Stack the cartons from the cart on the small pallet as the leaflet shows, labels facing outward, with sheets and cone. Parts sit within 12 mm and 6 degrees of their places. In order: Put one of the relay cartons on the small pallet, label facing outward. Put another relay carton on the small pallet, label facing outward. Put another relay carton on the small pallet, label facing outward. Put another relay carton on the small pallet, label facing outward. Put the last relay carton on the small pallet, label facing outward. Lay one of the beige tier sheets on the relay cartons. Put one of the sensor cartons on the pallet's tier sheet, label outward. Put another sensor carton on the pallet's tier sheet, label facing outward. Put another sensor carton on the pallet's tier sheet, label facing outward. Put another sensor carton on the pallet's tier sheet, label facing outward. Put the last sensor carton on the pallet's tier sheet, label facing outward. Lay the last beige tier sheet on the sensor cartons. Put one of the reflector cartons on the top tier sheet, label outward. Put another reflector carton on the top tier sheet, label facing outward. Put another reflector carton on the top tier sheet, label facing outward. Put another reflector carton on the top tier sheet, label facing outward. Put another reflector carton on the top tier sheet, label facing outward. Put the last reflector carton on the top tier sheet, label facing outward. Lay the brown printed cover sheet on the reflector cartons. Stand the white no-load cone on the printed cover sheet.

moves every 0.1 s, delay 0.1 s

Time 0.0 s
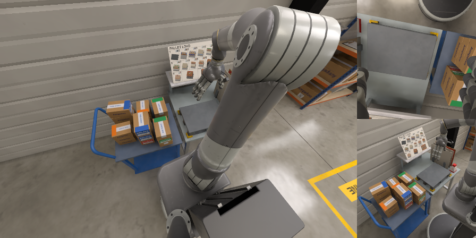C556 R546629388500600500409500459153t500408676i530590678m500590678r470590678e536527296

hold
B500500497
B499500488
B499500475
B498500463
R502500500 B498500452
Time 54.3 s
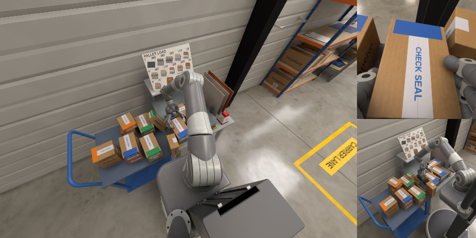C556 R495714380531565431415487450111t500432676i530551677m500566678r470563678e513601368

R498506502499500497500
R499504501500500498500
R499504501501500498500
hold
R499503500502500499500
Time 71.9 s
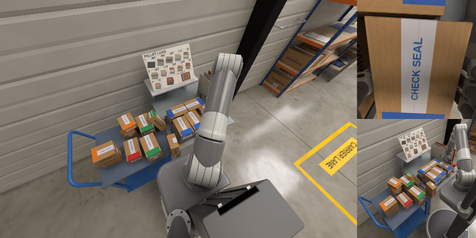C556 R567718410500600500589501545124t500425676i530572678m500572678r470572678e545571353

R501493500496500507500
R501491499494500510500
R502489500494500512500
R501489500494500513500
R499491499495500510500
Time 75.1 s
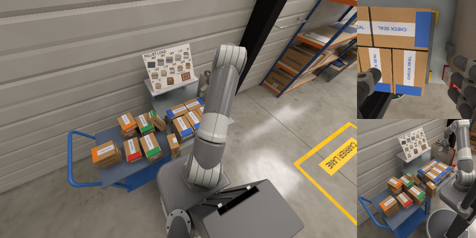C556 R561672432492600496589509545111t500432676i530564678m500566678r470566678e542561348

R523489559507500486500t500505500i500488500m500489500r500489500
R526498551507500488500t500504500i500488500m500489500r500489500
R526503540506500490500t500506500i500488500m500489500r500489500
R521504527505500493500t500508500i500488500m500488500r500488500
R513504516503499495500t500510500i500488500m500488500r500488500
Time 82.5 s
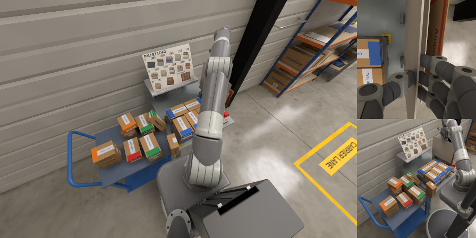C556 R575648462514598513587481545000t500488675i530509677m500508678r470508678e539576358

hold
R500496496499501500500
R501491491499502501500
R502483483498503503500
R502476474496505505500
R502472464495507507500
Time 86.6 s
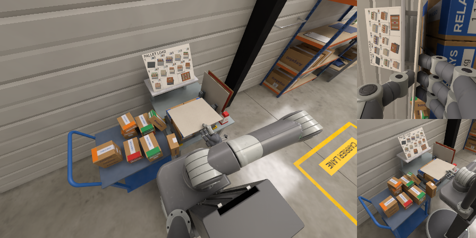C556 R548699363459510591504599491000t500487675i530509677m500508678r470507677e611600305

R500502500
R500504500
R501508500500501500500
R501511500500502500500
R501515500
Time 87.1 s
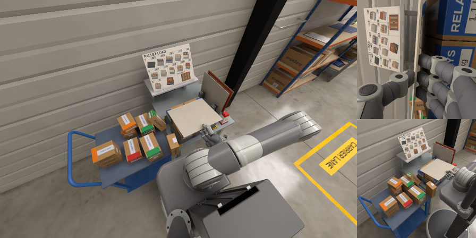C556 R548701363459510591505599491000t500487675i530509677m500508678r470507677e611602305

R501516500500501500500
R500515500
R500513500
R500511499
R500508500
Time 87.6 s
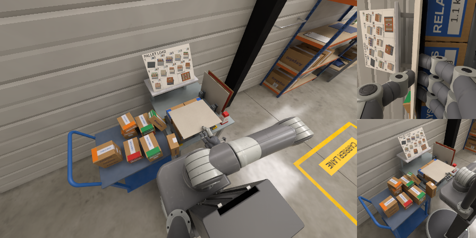C556 R548709364461510592504599491000t500487675i530508677m500508678r470508677e612611305

R500505500
R499503500t500516493i500493497m500492497r500492497
Rt500505498i500498499m500497499r500497499
R500501500t500499500i500501500m500501500r500501500
Rt500498500i500502500m500502500r500502500
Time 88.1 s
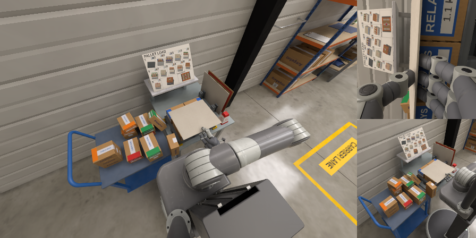C556 R548712363461510592504599491000t500487675i530509677m500508678r470508678e613614305

Rt500497500i500503500m500503500r500503500
Rt500496500i500504500m500504500r500504500
Rt500494500i500506500m500507500r500507500
Rt500497500
hold
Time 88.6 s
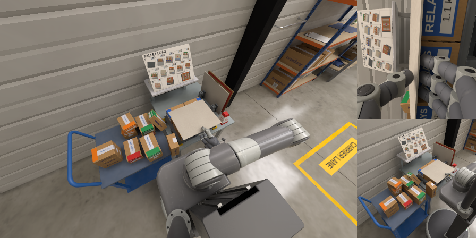C556 R548712364461510592504599490008t500482676i530513678m500513678r470513678e613614305

Ri500502500
hold
hold
R501499498
R503499495
R505500491500499500500
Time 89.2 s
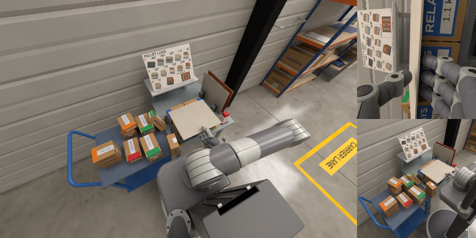C556 R549712363461510591504599490014t500481676i530517678m500517678r470517678e613614305

R507500488499498500500
R507499488499497500500
R507497490499497500500
R505494494499497499500
R502492497499497499500
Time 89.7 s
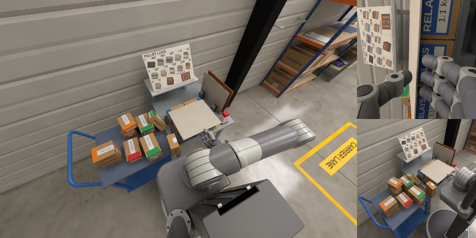C556 R552711357457512590505599489014t500481676i530517678m500517678r470517678e613610303

R501491499499498500500
R500492501
R499495503500499500500
R497498506
R494500511
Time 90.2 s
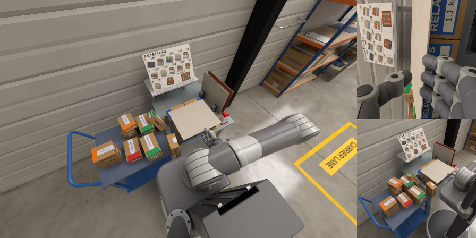C556 R552708358455514588506599488014t500481676i530517678m500517678r470517678e612604305

R492500514
R491500516
R491500516
R493500514
R495500510
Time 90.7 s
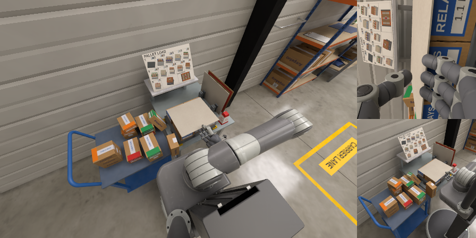C556 R548708365454513588506599488013t500481676i530517677m500517678r470517678e609604310

R496500507
R498500504
Ri500501501
R500500499
R501500497
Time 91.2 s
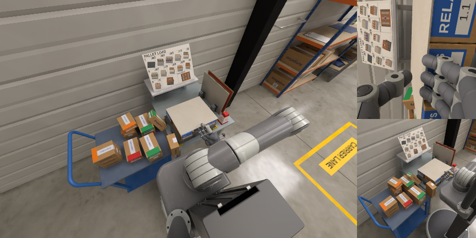C556 R547708368455513588506599488013t500481676i530517678m500517678r470517678e608605313

R502500496
hold
hold
hold
R497500497
R493501494
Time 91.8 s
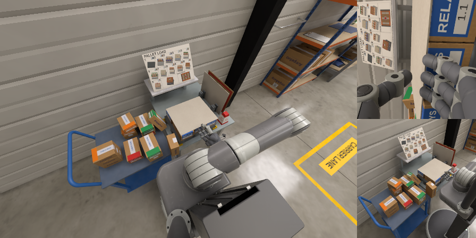C556 R547708367455513588506599488013t500481676i530518678m500517678r470517678e609604312

R486503489
R480504484
R473505480
R467506479
R465506481
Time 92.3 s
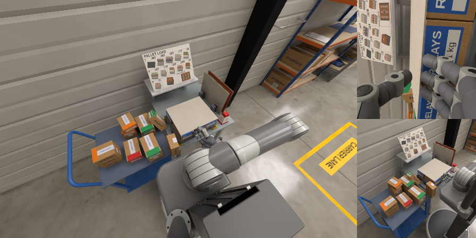C556 R538709360455513588506599488013t500481676i530518678m500517678r470517678e611611309

R468506483
R475505487
R482503491e502515495
R489502495e501510495
R494501499
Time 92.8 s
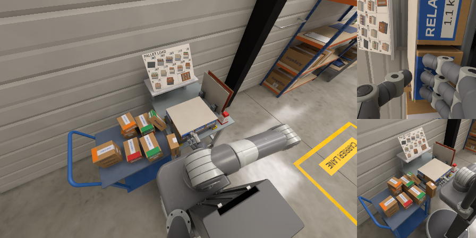C556 R523712352455513588506599488013t500481676i530518678m500517678r470517678e613625305

R497500503
R497500507
R497500507
R496500507
R496500506
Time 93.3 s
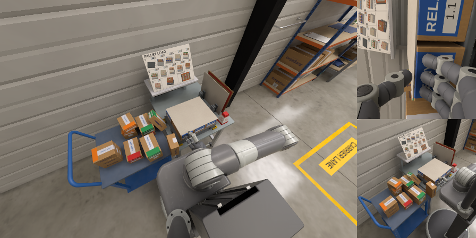C556 R521713353455513588506599488013t500481676i530517678m500517678r470517678e612627306

R497500504
R499500502
hold
R501500499
R502500497
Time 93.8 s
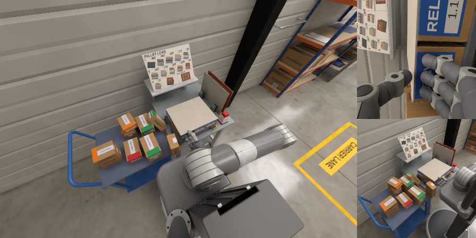C556 R520713355455514588506599488013t500481676i530517678m500517678r470517678e612627307

R502500497
hold
hold
hold
R502495498502499499500t500491500i500508500m500509500r500509500
R504490496504497499500t500483500i500516500m500517500r500517500
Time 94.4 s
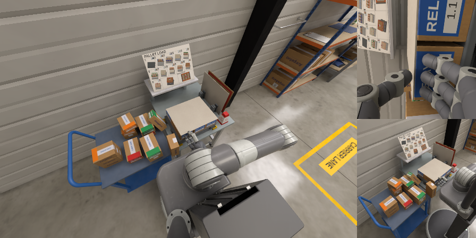C556 R521713354455513588506599488013t500481676i530518678m500517678r470517678e612627307

R505482493507495498500t500476500i500522500m500523500r500518500
R505475492510492497500t500473500i500525500m500525500r500521500
R502468494514488495500t500471500i500528500m500528500r500525501
R496464498516485494500t500471500i500529500m500528500r500529501
R489465504516483493500t500470499i500529499m500529499r500532499
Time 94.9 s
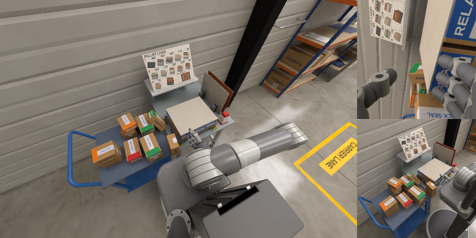C556 R522701351444503583512599505073t500451676i530547679m500548678r470544679e613616304

R482468510515481492500t500475499m500524499r500527498
R478472515514481491500i500515499m500514499
R476477518513482491500t500494500m500507500
R476481519512484491500t500496500m500502500r500503500
R475483520511485491500t500497500i500501500
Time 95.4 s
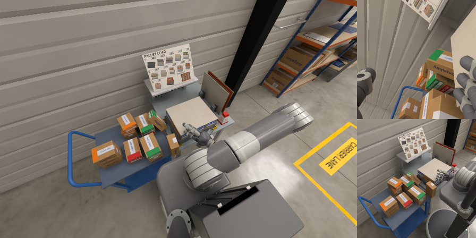C556 R512685356419495559521591536137t500420676i530579678m500580678r470579678e605597315

R475486521511486491500
R475488522511487491500
R476490522511487491500
R476491521510487491500
R476493521510488491500
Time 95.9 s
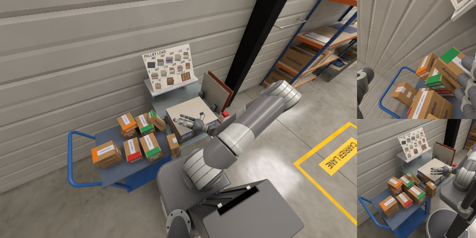C556 R498678367406501534522577560141t500417676i530581678m500581678r470581678e591583329

R476494522511488490500
R477496522510488490500
R477498521509488490500
R477499521509488490500
R478501521509488490500
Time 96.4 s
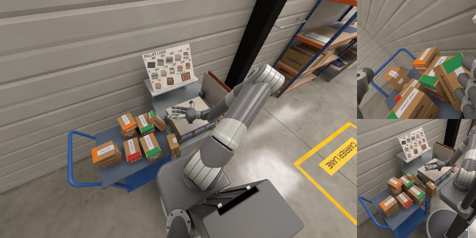C556 R485675378402514512518560578141t500417676i530581678m500581678r470581678e575574340

R479503522509488490500
R480505522508488490500
R481507522508488489500
R481509522508488488500
R481510521507488488500
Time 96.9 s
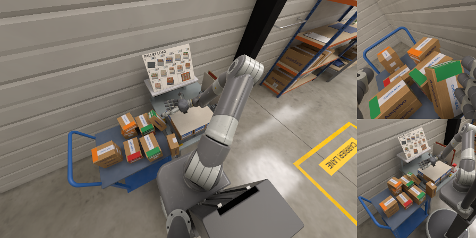C556 R474678390405532492507544589141t500417676i530581678m500581678r470581678e558571348

R482512521507488488500
R484514521507488487500
R485515521506487487500
R486517520505487487500
R487519519505487486500
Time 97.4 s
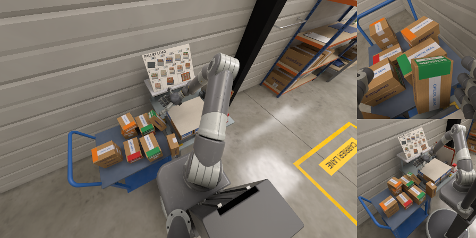C556 R466684400418552477495533594141t500417676i530581678m500581678r470581678e540574356

R488520517505486486500
R490521515504486486500
R493522512502486485500
R495522510501487485500
R497519507500489487500
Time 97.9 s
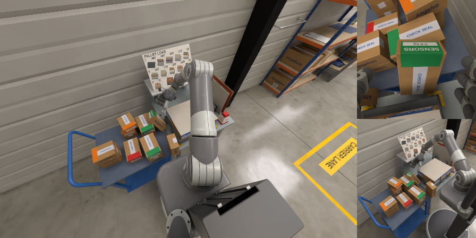C556 R460697410445574461476531592141t500417676i530581678m500581678r470581678e519584363

R499515504499491490500
R500510503500494493500
R501506502500497495500
hold
hold
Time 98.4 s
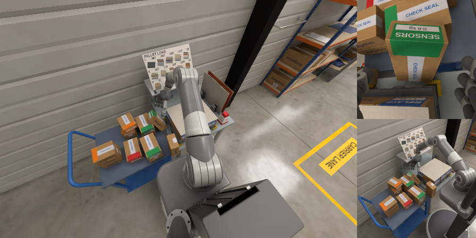C556 R460705412464581453469537588141t500417676i530581678m500581678r470581678e508594366

R500500500
hold
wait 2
R499502498
R498504497t500505500i500496500m500495500r500495500
R496509495t500505501i500498501m500498501r500498501
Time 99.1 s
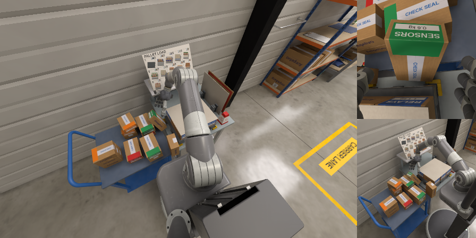C556 R460705412465581453469537588141t500417676i530581678m500581678r470581678e507594366

R495513493t500512502i500495501m500494501r500494501
R493517490t500501500i500499500m500499500r500499500
R491521487t500507502i500495501m500494501r500495501
R490523486t500497498i500499499m500500499r500500499
R490523487t500502500i500498500m500498500r500498500
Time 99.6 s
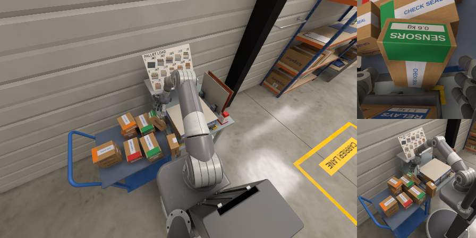C556 R456713407465581453469537587128t500424677i530576679m500575679r470576679e506596366

R492520488500501501500t500497498i500501499m500502499r500501499
R493518489
R495514492
R495511494t500499500
R497507496
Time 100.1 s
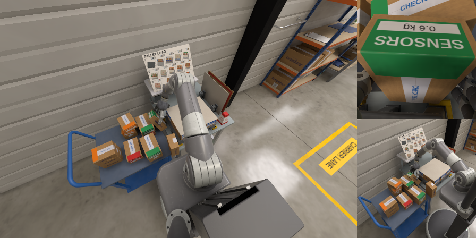C556 R452724401464581453469537588129t500423676i530575678m500575678r470575678e504601367

R499505497t500505500i500496500m500495500r500495500
Rt500513500i500488500m500488500r500488500
Rt500512500i500488500m500487500r500488500
Ri500488500m500487500r500488500
Rt500495500i500499500m500499500r500499500
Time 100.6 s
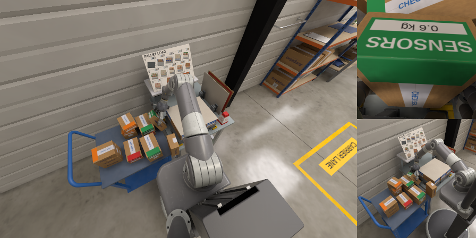C556 R451726400464581453469537588113t500430676i530566678m500566678r470566678e503601367

Rt500504502i500497501m500496501r500496501
R500499499t500516502i500493501m500493501r500492501
Rt500525502i500489501m500489501r500488501
Rt500522501m500488501
Rt500524500i500485500m500484500r500484500
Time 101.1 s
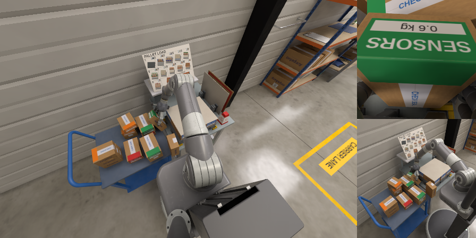C556 R451726400464581454469537588111t500431677i530565678m500565678r470565678e503601367

R499499500
R499497500
R500494500
R500490500
R500487500
R500485501
R501485501
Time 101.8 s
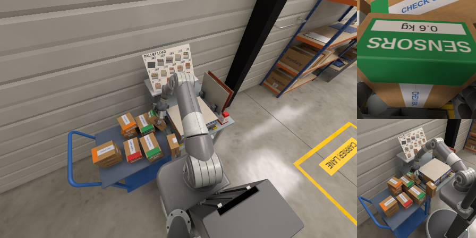C556 R451723400464581454469537588109t500432676i530564678m500564678r470564678e504599366

R501489500
R500492500
R500496500
hold
hold
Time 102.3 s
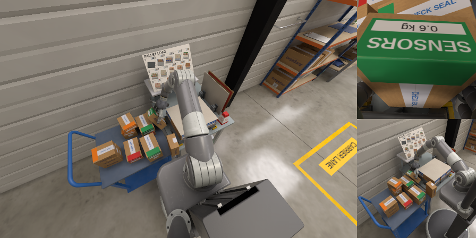C556 R451719400464581454469537588109t500432676i530564678m500564678r470564678e504595365

R501494500
R500489500
R500481500
R500473500
R501464500
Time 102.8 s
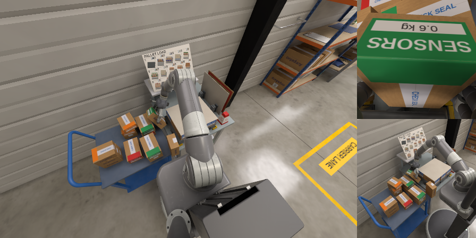C556 R451715400464581454469537588109t500432676i530564678m500564678r470564678e504592364

R501458500501502499500
R500455500503505496500
R500455499504508493500
R501457498506511490500
R505459497507514487500
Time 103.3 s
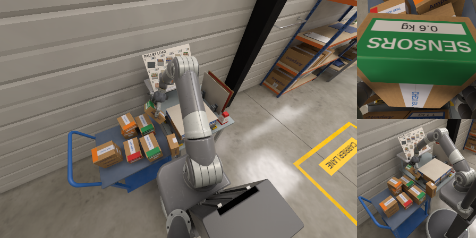C556 R451693400465585460478534591109t500432676i530564678m500564678r470564678e504573356

R514465496506517484500
R525473496505518483500
R537483496504518482500
R546490497503519481500
R550495500501519481500
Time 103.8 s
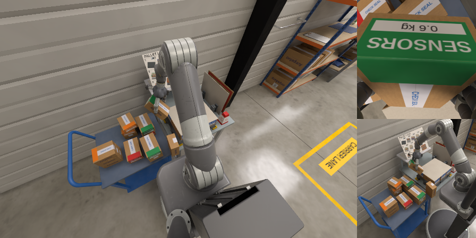C556 R462678398483596479518524595109t500432676i530564678m500564678r470564678e498552338

R551498504499519481500
R551500509497520481500
R550500513495520481500
R548500517493521481500
R545501521492521482500
